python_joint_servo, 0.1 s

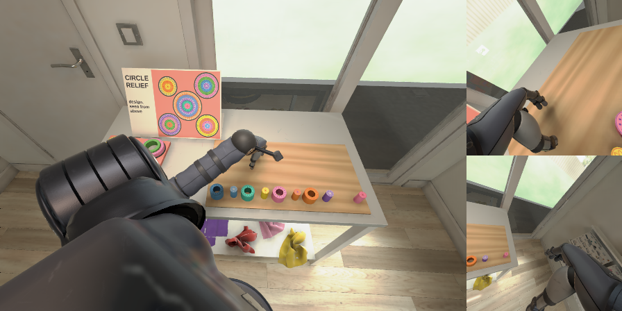R joints 91 35 -64 117 -115 105 -108, 498 -101 450, 0 0 -100, 100 0 0, 96, tips 15 -12 123, 21 106 124, 4 106 125, -13 107 122, -28 104 102. L joints -3 24 1 111 8 -74 29, 477 356 85, 0 0 -100, -93 -37 0, 62, tips 15 -8 124, 24 -85 126, 7 -86 126, -10 -40 66, -21 -39 59. Torso joints 807. Base. Head 49 52. Camera 100 57 711, 40 47 -79, 75 -66 0
right.servo_j([1.588, 0.602, -1.122, 2.044, -2.009, 1.840, -1.878])
right.gripper.move(0.096)
right.move_thumb(0.015, -0.012, 0.123)
right.move_index(0.021, 0.106, 0.124)
right.move_middle(0.004, 0.106, 0.125)
right.move_ring(-0.013, 0.107, 0.122)
right.move_little(-0.028, 0.104, 0.102)
left.servo_j([-0.052, 0.427, 0.025, 1.944, 0.132, -1.299, 0.509])
left.gripper.move(0.062)
left.move_thumb(0.015, -0.008, 0.124)
left.move_index(0.024, -0.085, 0.126)
left.move_middle(0.007, -0.086, 0.126)
left.move_ring(-0.010, -0.040, 0.066)
left.move_little(-0.021, -0.039, 0.059)
torso.move(0.807)
base.move(0.000, 0.000, 0.000)
head.move(0.856, 0.906)

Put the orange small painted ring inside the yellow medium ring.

left.servo_j([0.025, 0.392, -0.089, 1.918, 0.128, -1.296, 0.456])
left.move_middle(0.006, -0.085, 0.126)
left.move_ring(-0.010, -0.041, 0.065)
